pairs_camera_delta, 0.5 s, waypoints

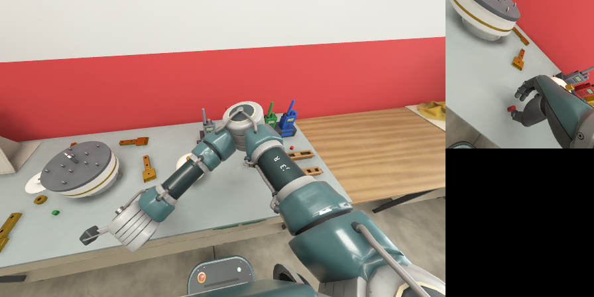R -223 206 509, 0 64 77, -32 -73 61, 27, tips 15 26 125, 24 67 125, 6 68 125, -10 40 66, -22 39 60. Base. Head -9 50. Camera 1377, 0 -64 -77

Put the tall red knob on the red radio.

position x=+6 y=+22 z=+23 rotation rx=+0.2 ry=-0.2 rz=-0.2 grip=+1 thumb thumb_x=+0 thumb_y=+0 thumb_z=+0 index index_x=+0 index_y=+0 index_z=+0 middle middle_x=+0 middle_y=+0 middle_z=+0 ring ring_x=+0 ring_y=+0 ring_z=+0 little little_x=+1 little_y=+1 little_z=-1 | base forward=+0 left=+0 turn_left=+0.0
